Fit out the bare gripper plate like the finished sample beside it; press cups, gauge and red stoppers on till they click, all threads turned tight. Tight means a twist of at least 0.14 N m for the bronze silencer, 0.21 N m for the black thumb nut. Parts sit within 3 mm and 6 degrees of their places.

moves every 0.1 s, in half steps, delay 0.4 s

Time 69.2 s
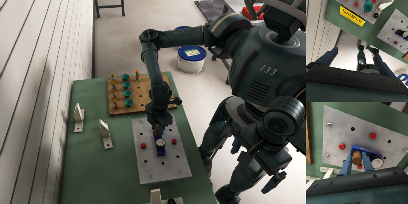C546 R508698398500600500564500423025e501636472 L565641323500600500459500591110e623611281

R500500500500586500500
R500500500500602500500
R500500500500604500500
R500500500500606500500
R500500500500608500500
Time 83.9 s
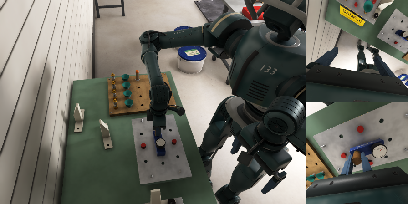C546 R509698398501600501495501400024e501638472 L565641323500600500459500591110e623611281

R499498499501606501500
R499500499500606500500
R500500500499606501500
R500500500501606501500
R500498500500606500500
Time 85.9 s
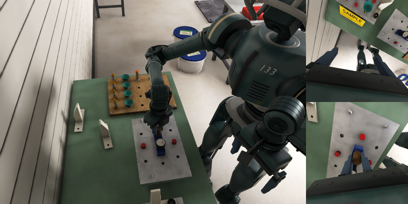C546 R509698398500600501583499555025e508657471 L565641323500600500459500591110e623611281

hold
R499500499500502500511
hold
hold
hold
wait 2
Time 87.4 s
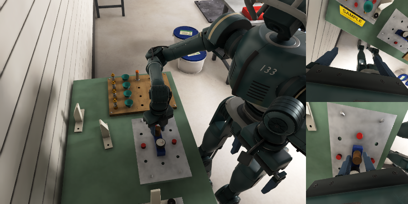C546 R509699398500600501586499551035e508657471 L565641323500600500459500591110e623611281

R499420504500494500500e473438500
R496410513500488500495e467410513
R492418539500482500500e475402540
R485434567500476500500e492414568
R480468587501472499500e511446593
R477500598501472499500
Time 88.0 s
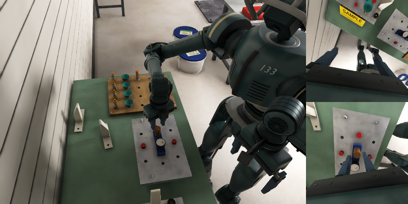C546 R508685399500600501584500554035e503644472 L565641323500600500459500591110e623611281

R475518599501472499500
R477526598501472499500
R477530598500472500500
R477530598500474500500
R477528598500474500500
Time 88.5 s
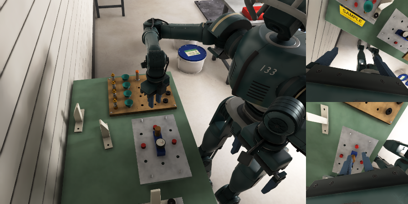C546 R504675420500600501569500572030e507632496 L565641323500600500459500591110e623611281

R475528596500472500500
R475528596501472501500
R477528598501472501500
R478528596500474500500
R477530598500472500500
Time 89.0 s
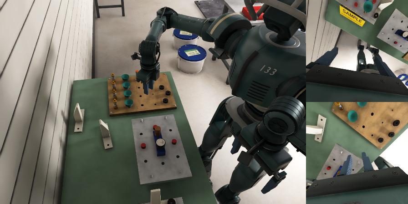C546 R497683447500600500548500588030e524629520 L565641323499600500459500591110e623611281

R475530599501472501500
R477528598501472501500
R477528598500472500500
R475528596500472500500
R475530599501472501500
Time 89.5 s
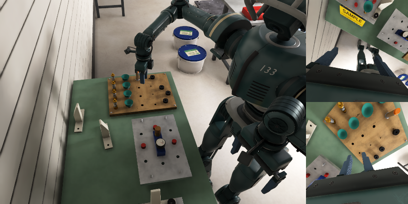C546 R491691475500600501523499597030e540622531 L565641323500600500459500591110e623611281

R478532593500474500500
R478534588500476500500
R481536575501478501500
R488536546501486501500
R497532516500494500500
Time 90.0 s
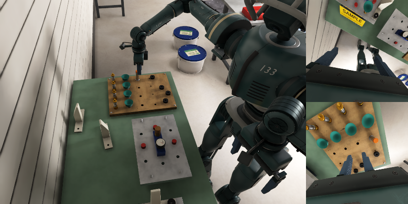C546 R485699502500600501497499600030e547618534 L565641323500600500459500591110e623611281

R500518503
hold
R500500500
hold
hold
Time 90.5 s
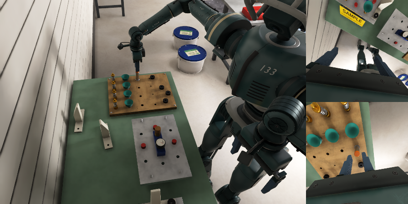C546 R482708516500600501483499599030e546619534 L565641323500600500459500591110e623611281

hold
hold
R500500497
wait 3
R500520500
R500542500
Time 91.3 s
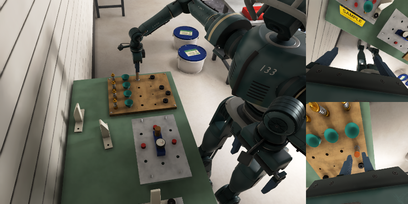C546 R482708516500600501483499599030e546619534 L565641323500600500459500591110e623611281

R499552499
R499546501
R500528500
R500508500
R500502500
hold
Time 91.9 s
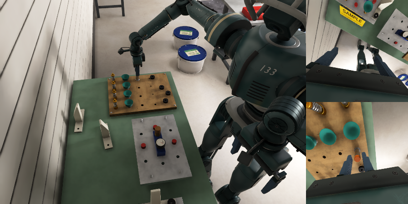C546 R482716516500600501483499599030e543621533 L565641323500600500459500591110e623611281

R500500500500500500480
hold
hold
hold
hold
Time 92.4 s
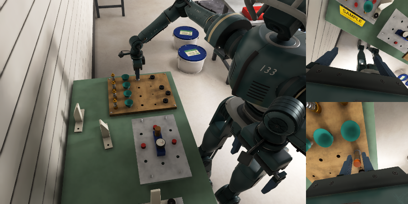C546 R482720516500600501483499599030e542623532 L565641323500600500459500591110e623611281

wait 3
R501472499
R502442491
R509434463500494500500
R516438431500488497500
R518444414500484497500
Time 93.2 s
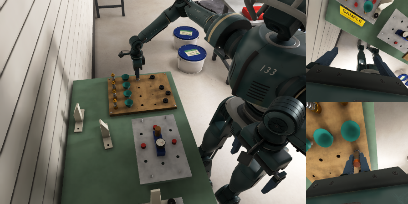C546 R482719516500600501483499599018e543622532 L565641323500600500459500591110e623611281

R521448408500480500500
R522452407500480500500
R522452407499480499500
R522452404499480499500
R521454405500480500500
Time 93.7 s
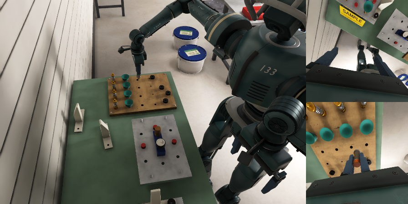C546 R485702500500600501474499596018e545619533 L565641323500600500459500591110e623611281

R522452404500480500500
R521454405499482499500e447520469
R522458404499480499500e440516456
R522460404500480500500
R523466400500480500500
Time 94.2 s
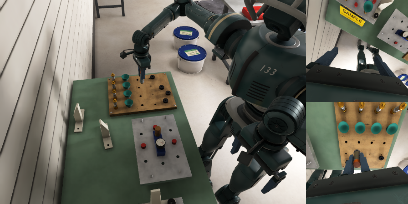C546 R490690476500600501457499590018e539622531 L565641323500600500459500591110e623611281

R524470398500480500500
R523476397500480500500
R521480396499480499500
R523488394499480499500
R526492394500480500500e449508398
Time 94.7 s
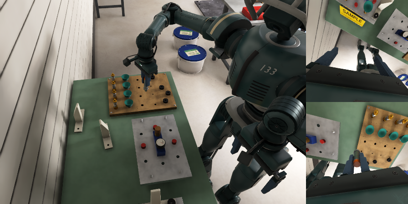C546 R497678446500600501439499579018e519629514 L565641323500600500459500591110e623611281

R526498394500480500500e458504395
R523502397500482500500
R523502394497482500500
R524502395497480500500e483484399
R524506395500480500500e490476394
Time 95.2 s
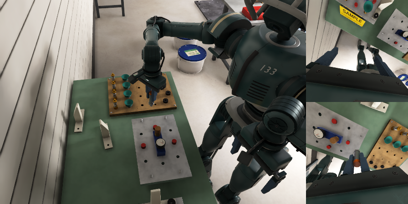C546 R503674416500600501425499566018e503633486 L565641323500600500459500591110e623611281

R523510394500480500500e499486397
R523524397497480500500e509506403
R521538408497480500500
R515558433497482500500
R508572459500484500500
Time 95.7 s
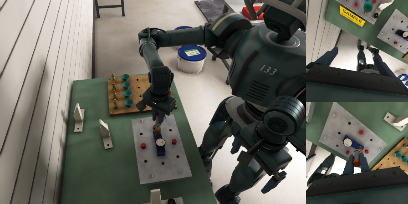C546 R509675387500600502414500551018e499630456 L565641323500600500459500591110e623611281

R505562480
R503544494497496500500
R499524501
hold
hold
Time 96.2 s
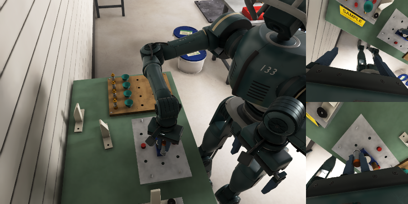C546 R513689368500600502407500536018e503637441 L565641323500600500459500591110e623611281

hold
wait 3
R500508500
R500518500501502499500
R501522501
R501520501500500500500
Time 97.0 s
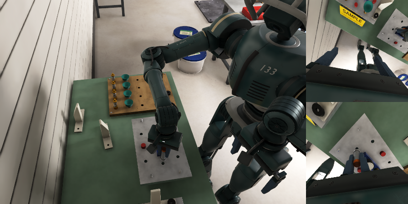C546 R513694368500600500406500535018e503638442 L565641323500600500459500591110e623611281

R500518500
R500516500
R500514500
R500514500
R500516500
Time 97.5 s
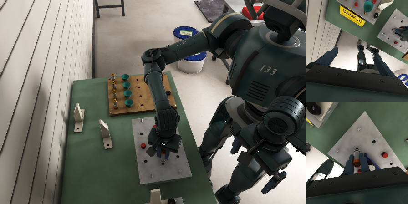C546 R513698368501600501407500536018e504641442 L565641323500600500459500591110e623611281

R500514500
R500508500
hold
hold
R500502500500500500513
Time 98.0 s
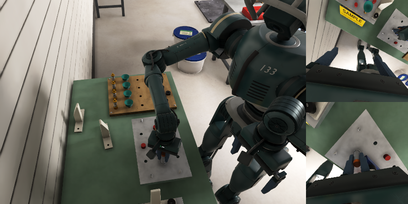C546 R513703368501600501407500536018e505643442 L565641323500600500459500591110e623611281

hold
hold
hold
hold
hold
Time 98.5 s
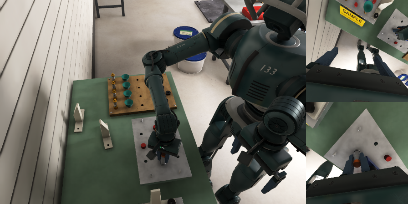C546 R513703368500600501407500536028e505643442 L565641323500600500459500591110e623611281

R500474500
R500446500
R499424501500502500500
R493412505500506500514
R471420520500516500500
R451438537503524500500
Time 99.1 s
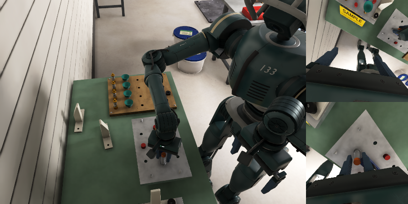C546 R513699368500600501407500536031e504642442 L565641323500600500459500591110e623611281

R433466550501528499500
R421492555500530500500
R418512558500530500500
R422520556500528500500
R422522556501528501500
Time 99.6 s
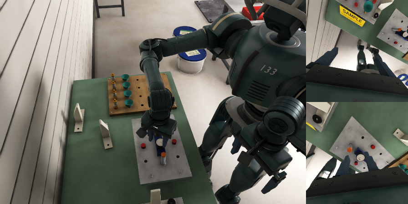C546 R503679375501600501414500551045e500631449 L565641323499600500459500591110e623611281

R419520557501528501500
R419522557500528500500
R419522557499530501500
R421522555500530503500
R421522555501528501500
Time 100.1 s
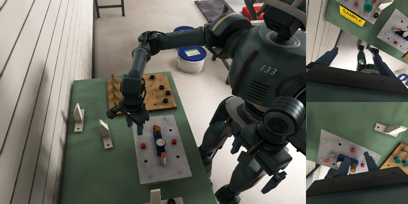C546 R484683390501600501430500571045e499632461 L565641323499600500459500591110e623611281

R422524556500528500500
R425530553500528500500
R433540547500526503500
R449546535500522503500
R471544520500514500500
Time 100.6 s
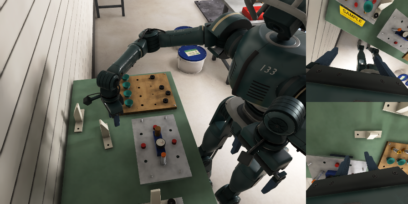C546 R460690407501600501454500589045e500634470 L565641323499600500459500591110e623611281

R490534505
R500520500
R500506500
hold
hold
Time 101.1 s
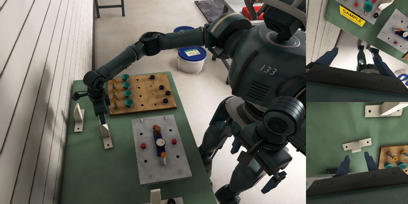C546 R448700416501600501470500595045e500637468 L565641323500600500459500591110e623611281

hold
R500520500
R499540501
R500552500
R501558499
R501554499
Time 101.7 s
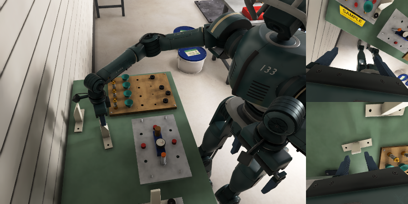C546 R448703416500600501470500595045e501638468 L565641323500600500459500591110e623611281

R500544500
R500526500
R499510501
hold
hold
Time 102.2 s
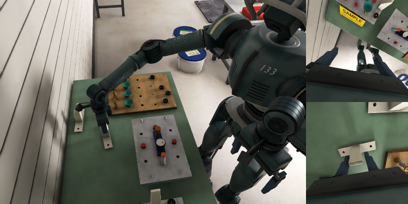C546 R448717416501600501470499595045e502644465 L565641323500600500459500591110e623611281

R500500500500500500477
hold
hold
hold
hold
hold
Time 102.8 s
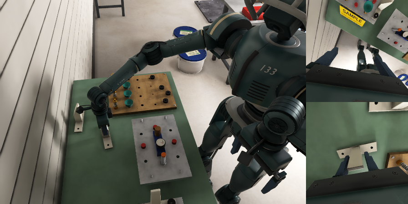C546 R448719416500600501470499595036e503646464 L565641323500600500459500591110e623611281

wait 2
R503472497500496500500
R507442495500490500500
R515420486499480501500
R528412474500470500500
R539416465501464499500
R547422459500464500500
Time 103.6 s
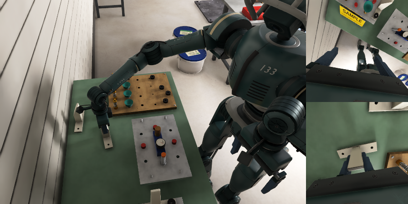C546 R448715416500600501467500595030e502643466 L565641323500600500459500591110e623611281

R554430455500464500500
R558436450501464499500
R559440446500464497500
R559442446499466499500
R564446444500464500500
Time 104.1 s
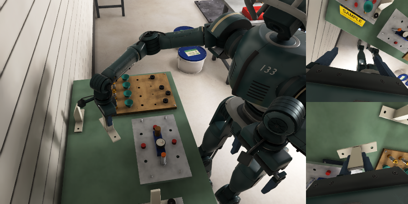C546 R458693407499600501441499580030e500634469 L565641323500600500459500591110e623611281

R568452443500464500500
R569460438500464500500
R570470437501464499500
R573478437500464497500
R573486437499466499500
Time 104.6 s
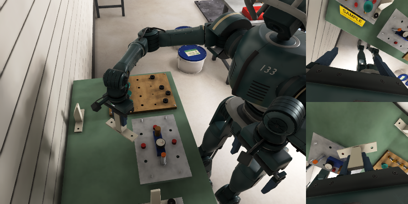C546 R473678393500600501419500558030e499629463 L565641323500600500459500591110e623611281

R576498434500464500500
R576508434500464500500
R572516435500464500500
R569526438500464500500
R560542449499468499500
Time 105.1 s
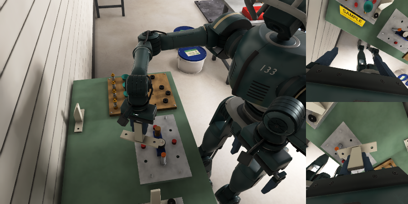C546 R495671374500600501403500524030e501626445 L565641323500600500459500591110e623611281

R545556462499472499500
R523552480500482500500
R507542493500492500500
R501522499
hold
